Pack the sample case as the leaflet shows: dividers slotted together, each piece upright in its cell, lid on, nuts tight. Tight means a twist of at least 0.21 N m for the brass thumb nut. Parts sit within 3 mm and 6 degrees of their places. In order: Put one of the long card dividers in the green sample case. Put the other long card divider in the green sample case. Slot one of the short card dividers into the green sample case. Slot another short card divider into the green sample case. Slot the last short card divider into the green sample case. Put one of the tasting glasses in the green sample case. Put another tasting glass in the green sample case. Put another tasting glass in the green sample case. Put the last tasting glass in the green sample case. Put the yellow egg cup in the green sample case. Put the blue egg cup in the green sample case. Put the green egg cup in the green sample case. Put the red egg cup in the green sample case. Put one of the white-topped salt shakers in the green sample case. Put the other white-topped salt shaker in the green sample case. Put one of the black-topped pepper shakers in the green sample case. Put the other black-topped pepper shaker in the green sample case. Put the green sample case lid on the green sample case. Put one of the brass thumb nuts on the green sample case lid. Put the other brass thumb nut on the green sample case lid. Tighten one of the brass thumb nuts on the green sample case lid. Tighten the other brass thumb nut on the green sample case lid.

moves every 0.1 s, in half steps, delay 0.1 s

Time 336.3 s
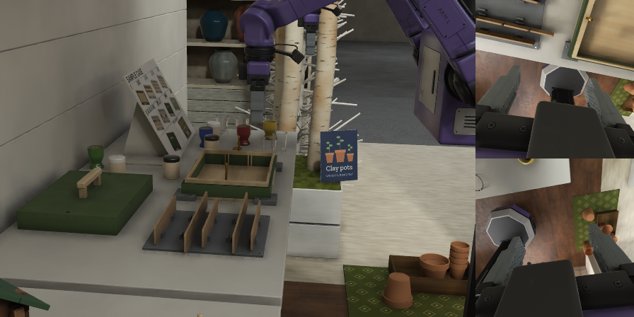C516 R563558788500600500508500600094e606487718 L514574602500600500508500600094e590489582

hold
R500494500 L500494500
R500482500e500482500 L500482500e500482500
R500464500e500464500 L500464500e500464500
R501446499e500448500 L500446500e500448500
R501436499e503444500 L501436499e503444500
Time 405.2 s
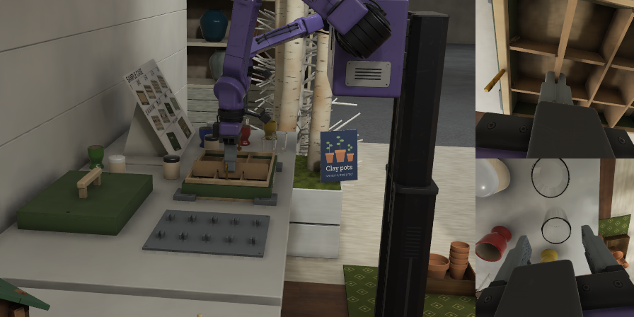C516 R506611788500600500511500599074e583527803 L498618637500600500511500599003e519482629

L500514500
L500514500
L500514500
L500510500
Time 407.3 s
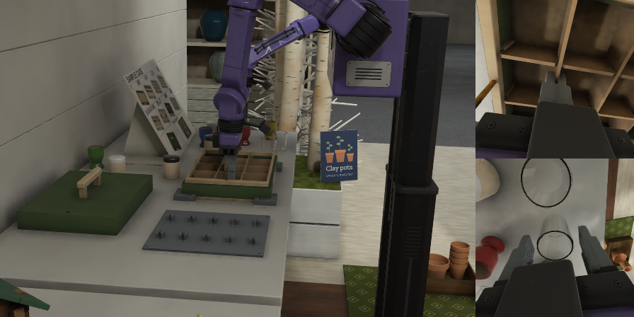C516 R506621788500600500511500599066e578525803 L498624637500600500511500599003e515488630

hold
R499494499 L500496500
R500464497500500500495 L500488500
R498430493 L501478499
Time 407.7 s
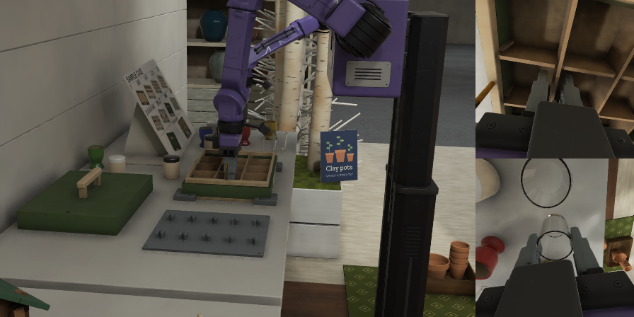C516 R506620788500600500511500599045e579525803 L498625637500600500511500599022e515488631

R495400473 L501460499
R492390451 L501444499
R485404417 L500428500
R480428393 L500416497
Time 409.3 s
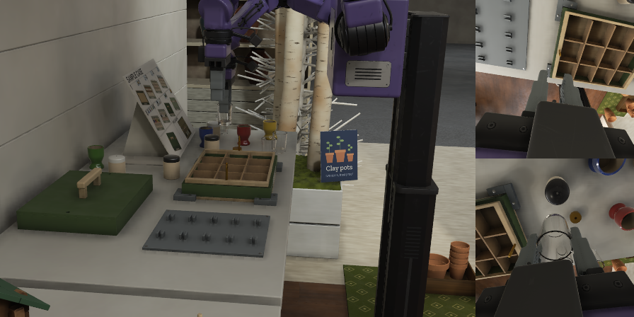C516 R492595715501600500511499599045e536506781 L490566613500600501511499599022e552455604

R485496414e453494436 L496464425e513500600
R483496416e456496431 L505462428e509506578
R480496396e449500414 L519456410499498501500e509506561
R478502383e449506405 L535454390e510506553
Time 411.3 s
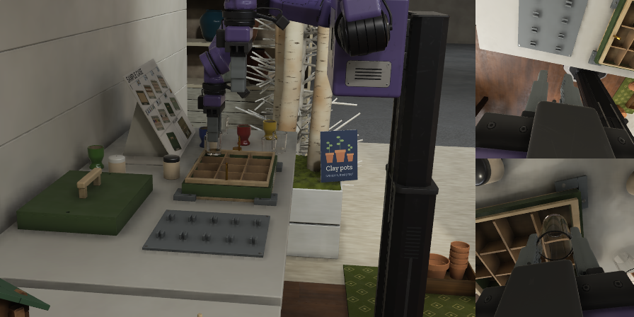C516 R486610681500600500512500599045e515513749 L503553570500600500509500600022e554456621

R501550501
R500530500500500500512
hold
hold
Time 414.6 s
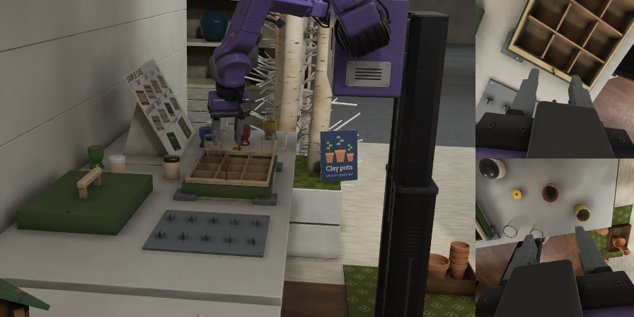C516 R514566758499600500510500600057e584523803 L496594620494595530597499523045e534467589

R506488520 L508506515503508500503
R520466555 L521516545507524501500
R532448588 L535524574510538501500
R538440605500498500500 L544528591511546503500e460532504
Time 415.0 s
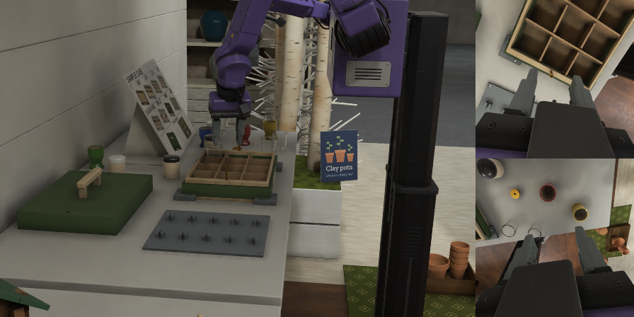C516 R515564761499600500510500600057e586526803 L497595622495595532598499518048e533468589

R535448597 L546528593511546500504
R526460574 L548530592513546498500
R515474545 L548530589514546497503
L546532588514548497500
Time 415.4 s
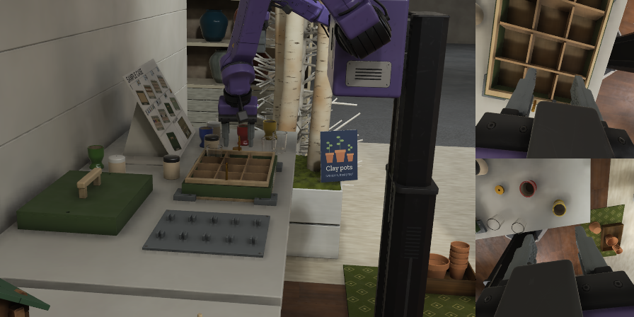C516 R520555776499600499509501600057e593535802 L503599636503593537600499495052e525473591

R502494507 L546530588513548498500
L546526591513548498500
L544522594511548497505
L542518595513548495500
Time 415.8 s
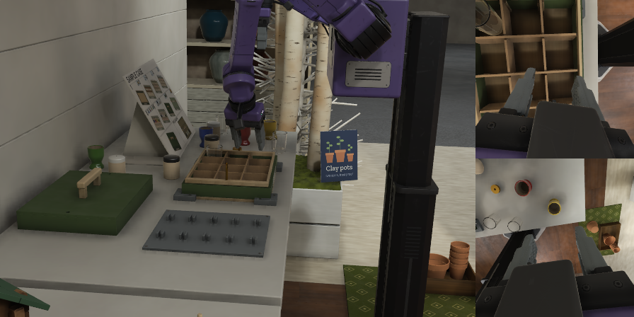C516 R521553780499600500509500600057e594535802 L512605653517589541593499464055e517481596

L538516594511548494500
L535512594511546491500e472540576
L531508595508546488505e478538584
L528504598508546488500
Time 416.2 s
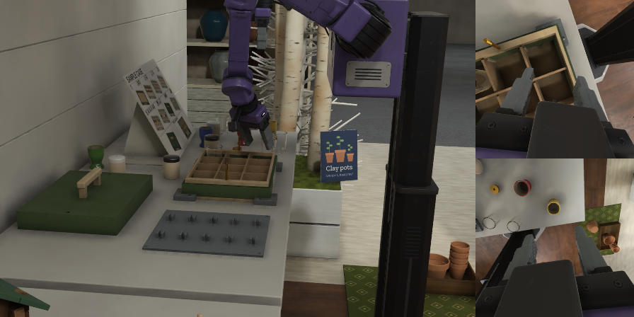C516 R521553780499600500509500600057e594535802 L519608669532586540579499439060e511488606

L528502598507548490500
L525500598507548490500
L525498595507546490505
L522498596507546490500
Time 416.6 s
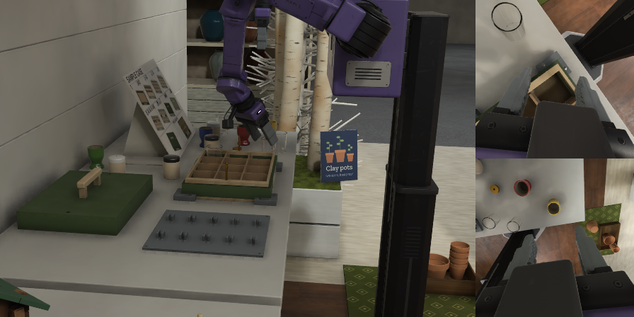C516 R521553780499600500509500600057e594535802 L523609684546582533562497421065e509495621

L522498596508546491500
L522500596510546490500
L521500591508544491504e506582563
L518500580507540490500e509586555
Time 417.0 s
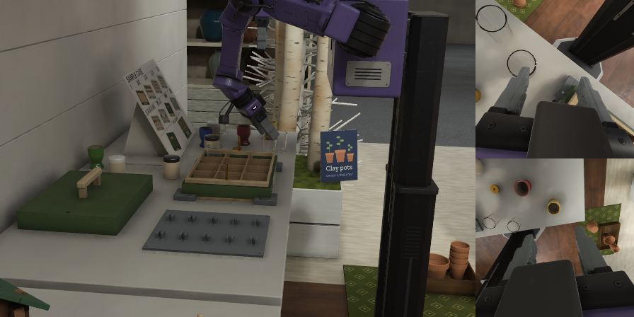C516 R521553780499600500509500600057e594535802 L527609702560578520534498406070e509506635

L513500559505528494500e507570539
L508500532503516497500e506540522
hold
hold
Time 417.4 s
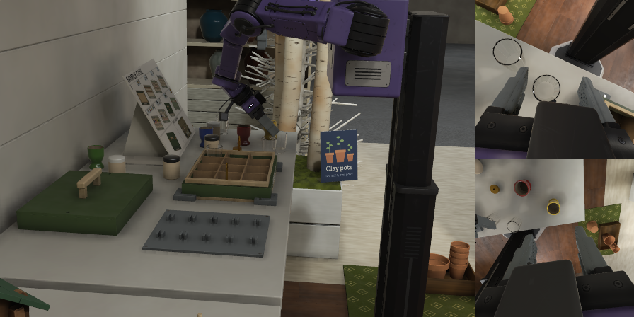C516 R521553780499600500509500600057e594535802 L530609714566574510515500401074e510518643

hold
hold
L499520504500498500500e499522501
L497540509e499546504
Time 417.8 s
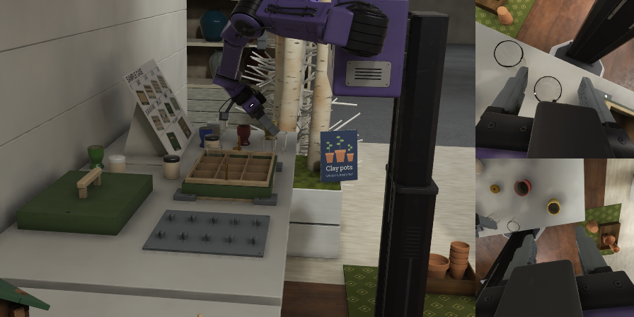C516 R521553780499600500509500600057e594535802 L530609714566574510514500401074e510518643

L497554509e500560497
L497550506e498562496
L499534501
hold
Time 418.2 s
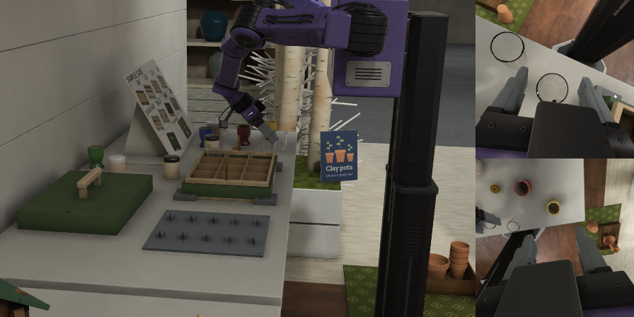C516 R521553780499600500509500600057e594535802 L530616715566574510515500401074e510527643

hold
L500500500501498501467
L500500500
L500500500500500500500
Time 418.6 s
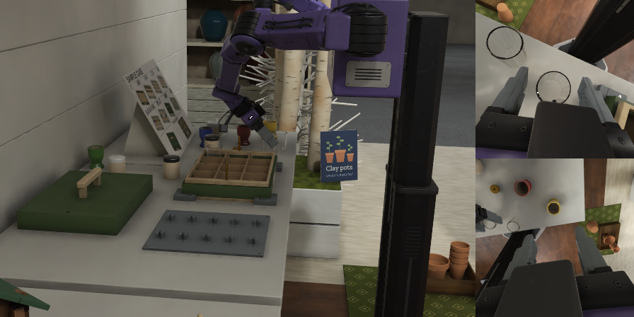C516 R522553780499600500509500600057e594535802 L530618715566574510515500401074e510529643

hold
R497502500500500500503 L501494499
R485522505e497500500 L500468497500500500493e491484483
R466544512e493498502 L497434494e484464471
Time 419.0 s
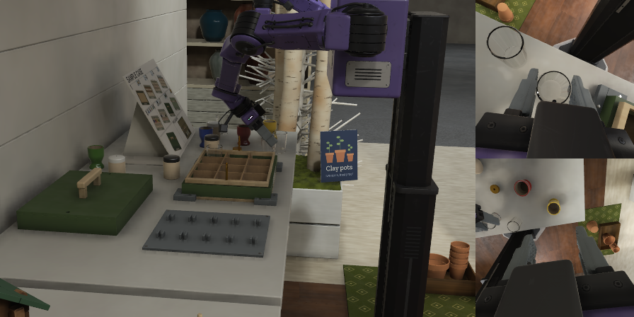C516 R521553780499600500509500600059e594535802 L530618715566574510515500401047e510529643

R444570519499502499500e480494503 L488400483
R430586525500502500506 L476384467
R423596526500502500500 L462386444
R422600528501502501503 L450400425
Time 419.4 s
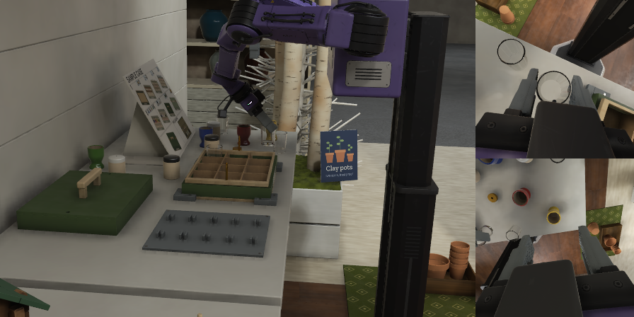C516 R514563782501600500510500600066e591533802 L528604713565575511516500401047e507520636

R420600529 L441420405
R420600529500502503504 L433438396
R423602529 L428454387
R429606526 L425466385
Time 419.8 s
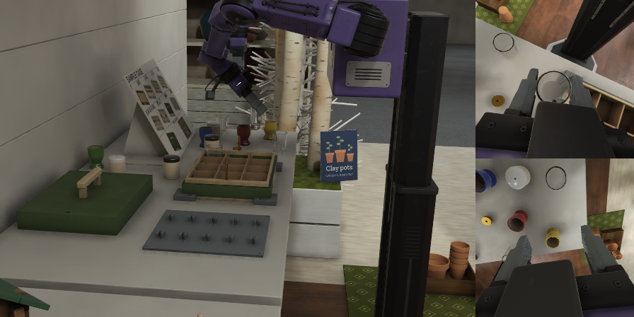C516 R502578787502600500510500599073e582522803 L520590701565575511516501401047e504509622

R440614523 L423478383
R452616515 L423490383
R471606511 L423506383
R485588505e453516489 L425516382
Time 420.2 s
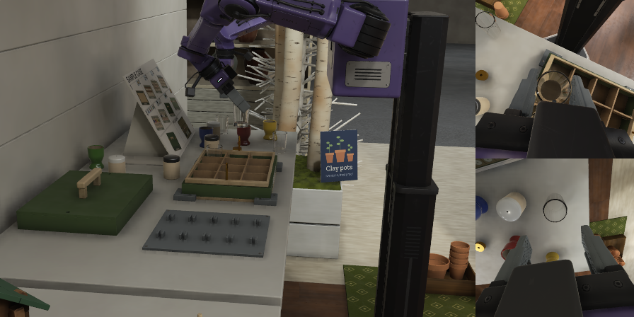C516 R490599791502600499511500599073e566513800 L506585680566574511516501401047e504505607

R493556502 L425524382
L426532383
L433546396
L444558414
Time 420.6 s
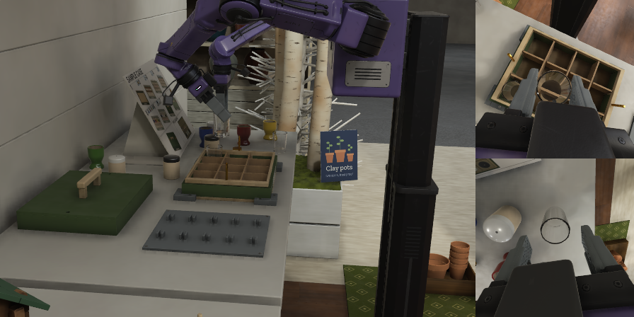C516 R488611792501600499511500599073e560514798 L494587662566574511516501401047e504508597

L462572442
L478574468
L491556486
L498530496
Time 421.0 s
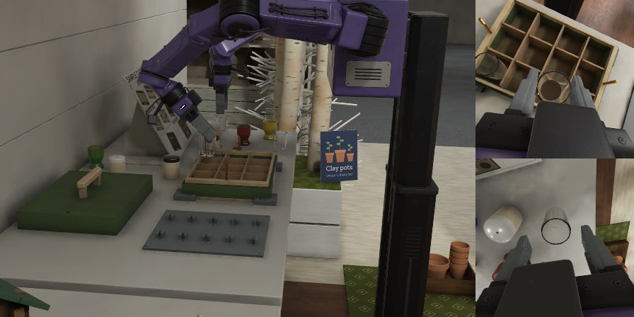C516 R488611792500600499511501599073e560514798 L485599648566574511515500401047e503515595

hold
hold
hold
L499526501
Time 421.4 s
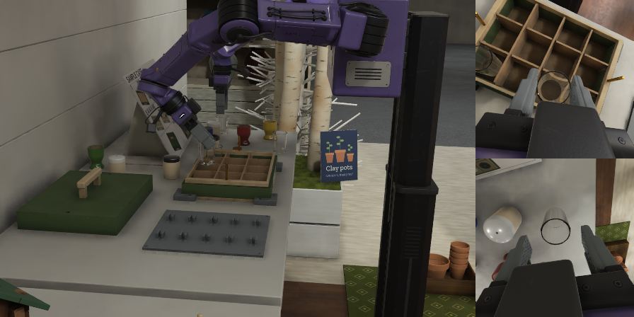C516 R488611792500600499511501599073e560514798 L485603648566574510515500401047e502517595

R500504500 L497552503
R501520501501502501500 L499572501
R501540501 L499568501
R501552501 L500550500
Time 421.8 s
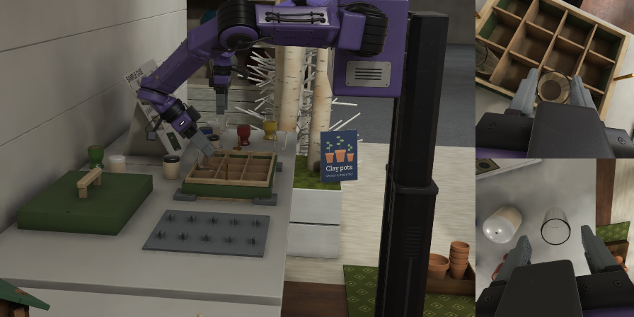C516 R488612792500600500511500599073e560515798 L485609648566574510515500401047e502522598

R501550501 L500530500
R501532501
hold
hold
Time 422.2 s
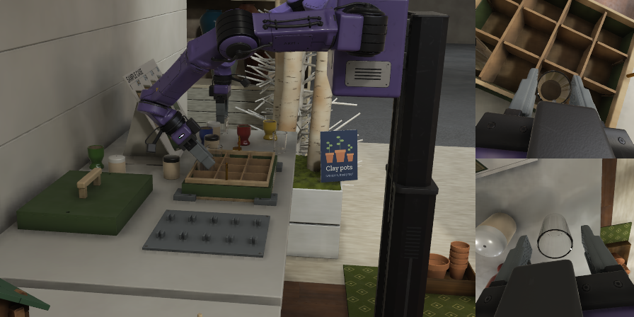C516 R488620792500600500512500599073e556516797 L485616648566574511515500401047e501527599

R500500500500500500468 L500502500500500500510
hold
hold
R500500500
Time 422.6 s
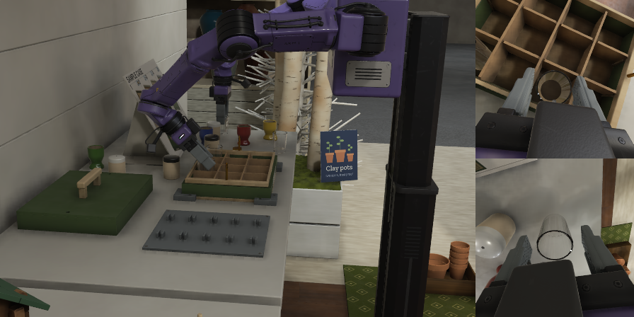C516 R488620792500600500512500599073e556517797 L485616648566574511515500401057e501527599

hold
hold
R500494500 L501494499
R500468497500500500493 L501470496
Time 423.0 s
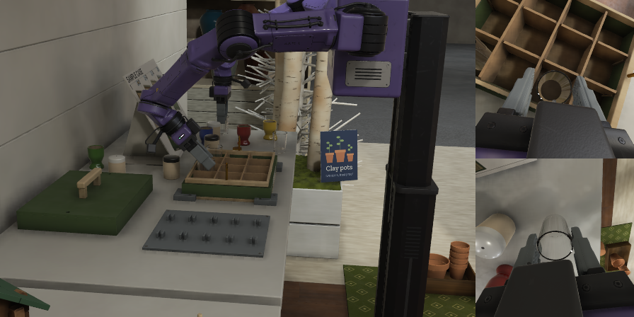C516 R488620792500600500512500599047e556517797 L485616648566574511515500401057e501527600

R500434494e531486510 L500444492499498501500
R499402477e539478512 L497432480496486504500
R502390458e538474509 L496438469493470507500e517444433
R499396428e518468501 L493448458492458509500
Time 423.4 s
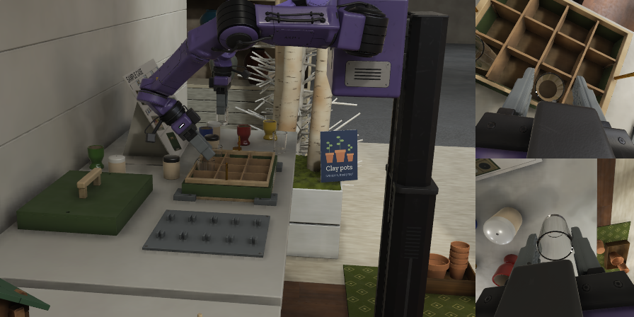C516 R488612791500600500512500599047e560514798 L484609647565575511517500402057e502521596

R496414402e503466494 L492454451490454510500
R494438381 L489456448490454510500
R495460371 L489456448490454510500
R496472367 L490456449490454510500
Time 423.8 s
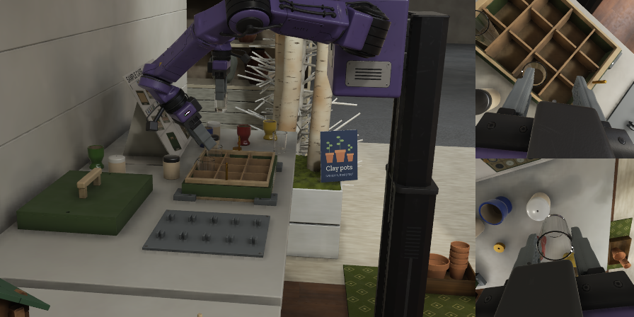C516 R487595774500600501512500599047e562509798 L483600638554580524545496411057e507511582

R496476364e445456462 L491454448492454512500
R496476364e438462455 L491454448492454512500
R498478363e438462449 L490454447490454510500
R498482363e433466442 L490456447490456510500
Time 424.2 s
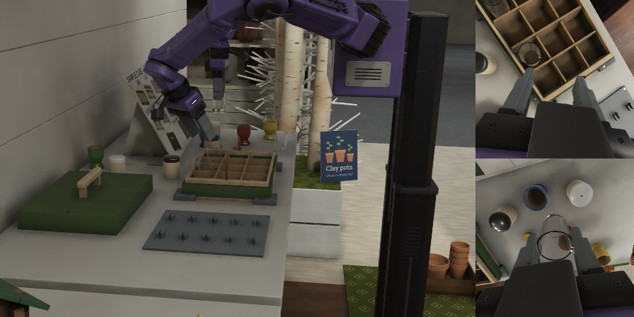C516 R486591751500600501512499599047e552501791 L481592629541585533568496427057e515503570

R495488363e432464433 L490456447489456512500
R495496363e429474427 L493456446489454512500
R495502363e428480419 L496456446489454512500
R498510363e428488413 L500458445490454510500
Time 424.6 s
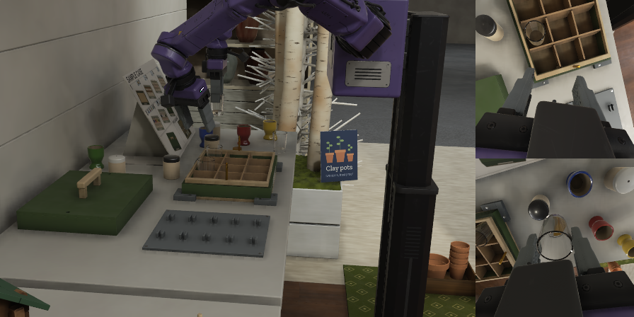C516 R485590728500600501512499599047e541495780 L479585620525590537586497449057e526496561

R496516361e431494407 L504458446490454510500
R495520363e434502401 L507458446487454505500
R495524363e438510397 L511458447487456499500
R495524366499500501504e445514395 L517458447486456495500
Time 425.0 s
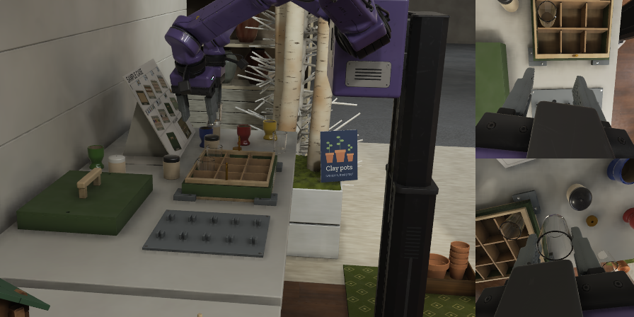C516 R485592708500600501512499599047e528494764 L480578612511592536596500471057e539492553

R495524369e452520397 L520460447486456495500
R495520388 L520466456486462495500
R498516412 L519472466489470495500
R498512432 L519478474491478495500e531490493
